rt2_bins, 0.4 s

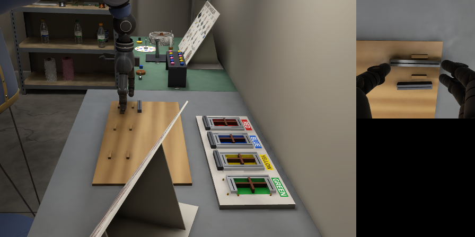R 547 182 46, -1 1 -100, -14 99 2, 98, tips 0 -61 177, 15 59 178, -15 59 178. Base. Camera 854 -1009 561, -9 90 -43, 99 12 4

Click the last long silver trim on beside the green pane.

0 128 128 121 128 128 128 90 128 128 128 128 128 128 128 128 128 128 128 128
